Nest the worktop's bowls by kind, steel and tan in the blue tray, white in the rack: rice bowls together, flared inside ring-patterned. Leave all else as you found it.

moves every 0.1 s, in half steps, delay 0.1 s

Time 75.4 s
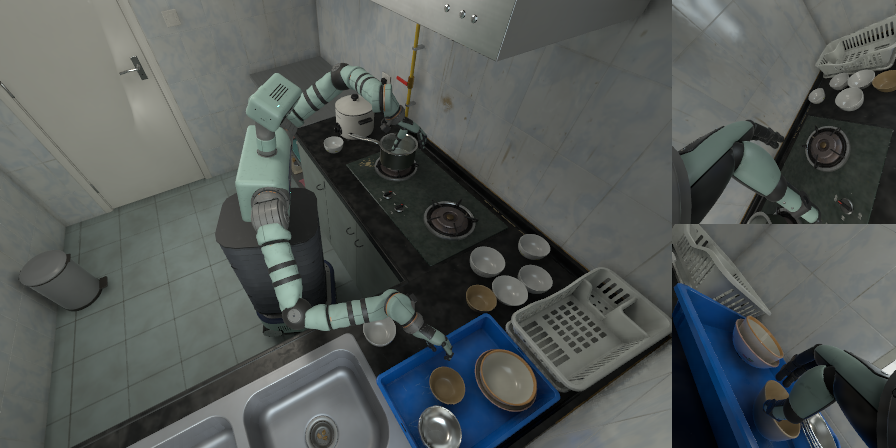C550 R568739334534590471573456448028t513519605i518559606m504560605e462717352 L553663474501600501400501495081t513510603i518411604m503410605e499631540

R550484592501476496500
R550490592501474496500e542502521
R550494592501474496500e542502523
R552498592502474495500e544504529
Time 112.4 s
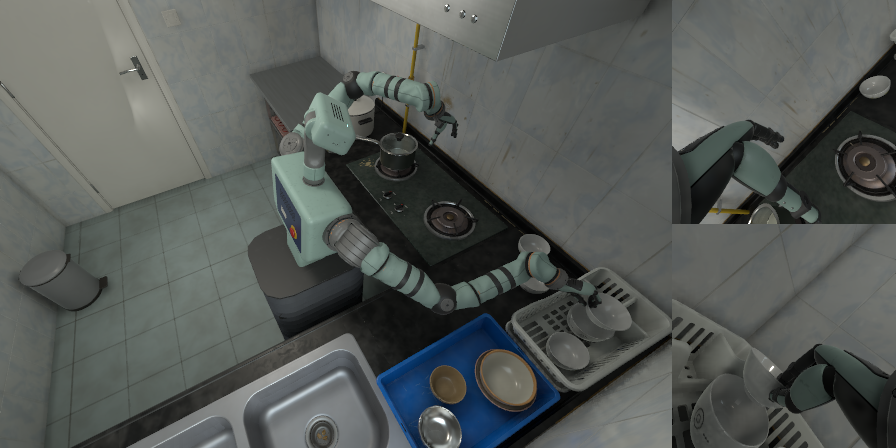C550 R676723356550581469568441456000t513533604i517542605m507543605e567715359 L584663483500600501410501456081t513510603i518411604m503410605e508631523

R492508503
R491522505501498496500
R491534503504496492500
R491542503504494492500
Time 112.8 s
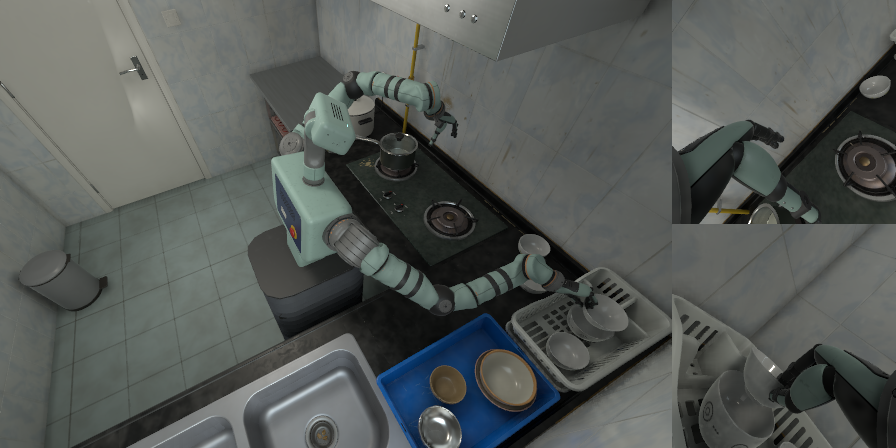C550 R675728357552580470567440457000t513533604i517542605m507543605e565718358 L585663483500600501410501456081t513510603i518411604m503410605e508631523

R492538503502496493500
R494530502501498496500
R496518499m498489493
R496508499
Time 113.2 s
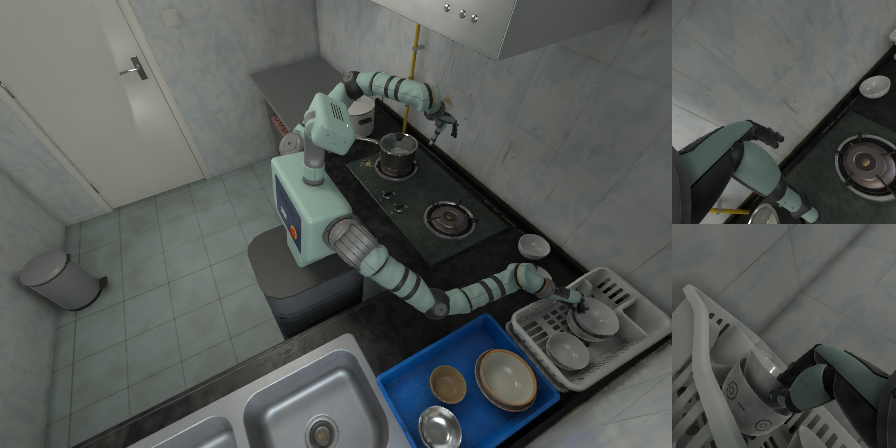C550 R675736357555579472567439458000t513533604i517542605m505543605e562721358 L585663483500600501410501456081t513510603i518411604m503410605e508631523

R496500501m499491494
Rm501496498
hold
Rm499492496
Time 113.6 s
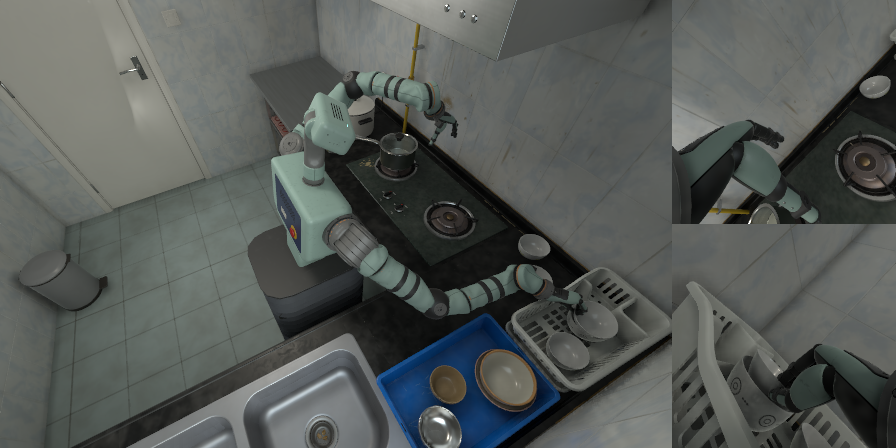C550 R675737357555579472567439458000t514533604i517543605m504543605e562721358 L584663483500600501410501456081t513510603i518411604m503410605e508631523

Rt503518492i499486494m500494497
Rt501506498i500495498m500498499
Rt500499500i499500500m501501500
R496492501t500499500i499501500m501502500
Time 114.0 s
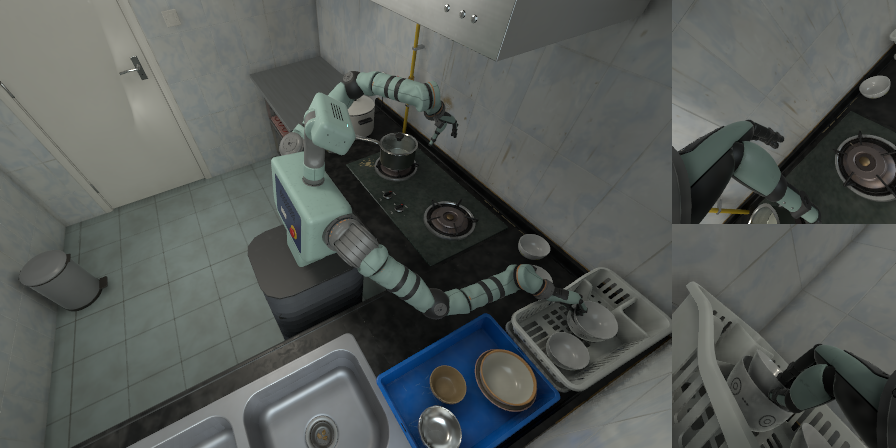C550 R675737357555579472567439458000t514532604i518544606m504544605e562721358 L584663483500600501410501456081t513510603i518411604m503410605e508631523

Rt500499500i499501500
R496492499t501498500i500502499m501502499
R496492499t500494500i500507499m500506500
R498490501t500488500i500514499m500513500
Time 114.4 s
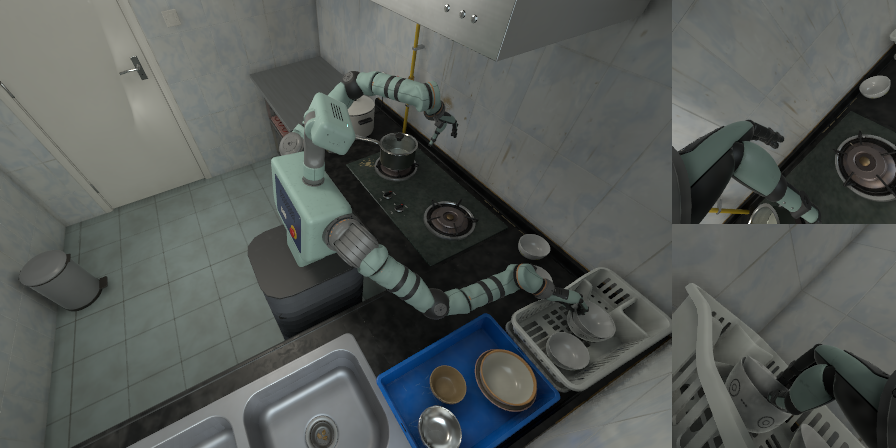C550 R674736357555579472566438458006t514529604i517547605m505547605e562721358 L584663483500600501410501456081t513510603i518411604m503410605e508631523

Rt499485499i501513500m499513500
R497494499t499486499m499508500
Rt499496500
Rt500502500
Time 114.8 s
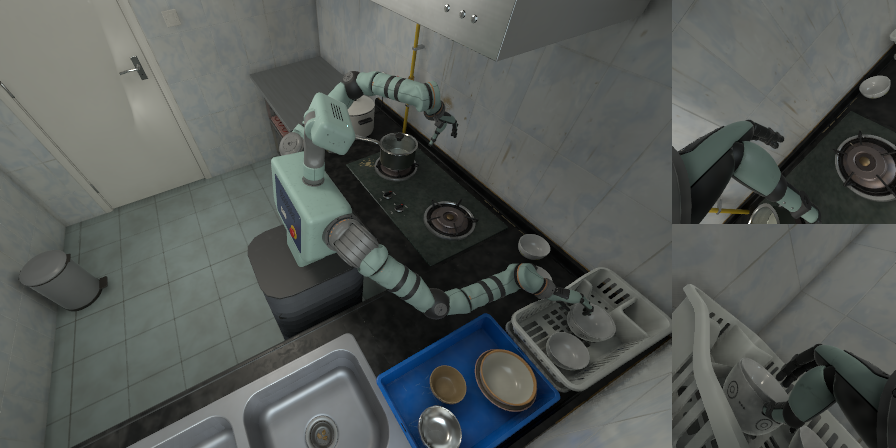C550 R675736357555579472566438458032t513514604i518559605m504559605e562721358 L585663483500600501410501456081t513510603i518411604m503410605e508631523

Rt500504501
hold
hold
R491482505t500501500
R483466512500498500500
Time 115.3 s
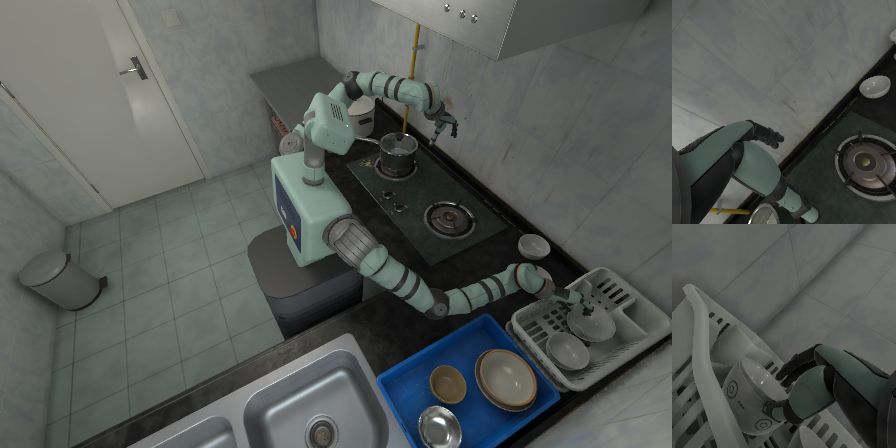C550 R674735357555579472566438458029t513518605i518560605m504559605e562721358 L585663483500600501410501456081t513510603i518411604m503410605e508631523

R468454530501490502500e489504481
R453452547499482504500e481506471
R447464553498472507500
R449480554498466507500
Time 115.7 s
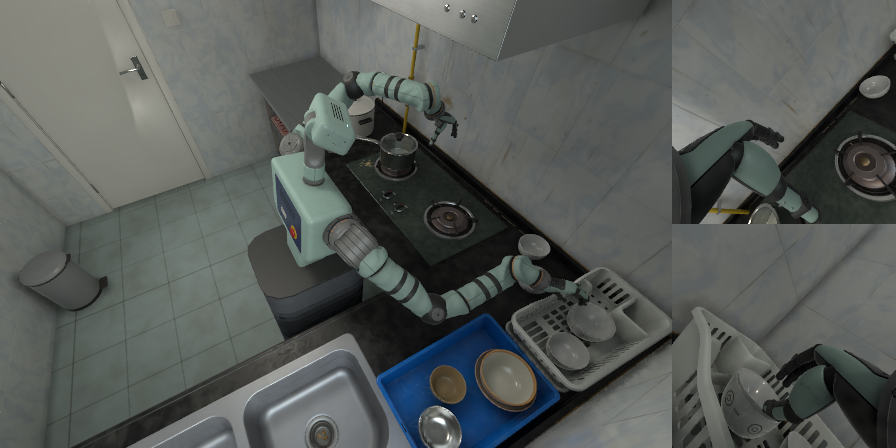C550 R667727365556580478572440465028t513519604i518560605m504559605e558723352 L584663483500600501410501456081t513510603i518411604m503410605e508631523

R454490550499462509500
R457494547499462509500
R459500545499462509500
R459506547499462509500
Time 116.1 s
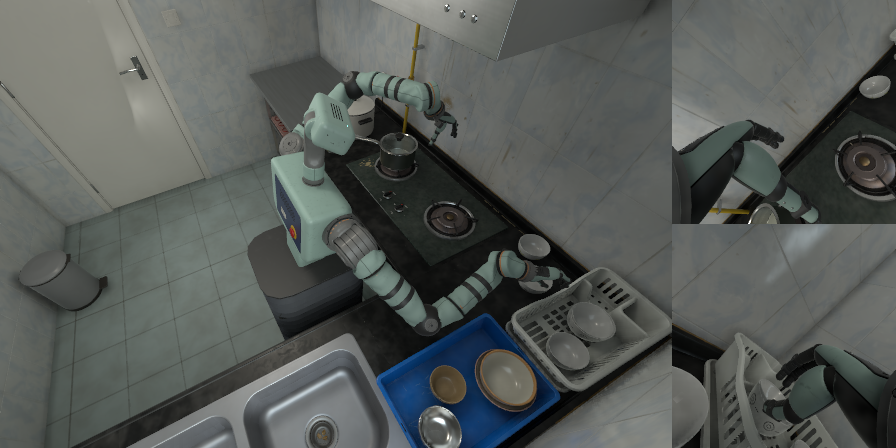C550 R658725376555583492582444487028t513519604i518560605m504559605e552722343 L584663483500600501410501456081t513510603i518411604m503410605e508631523

R461516546499462509500e487478464
R467526544499462509500
R477542538499464509500
R487554530501466508500
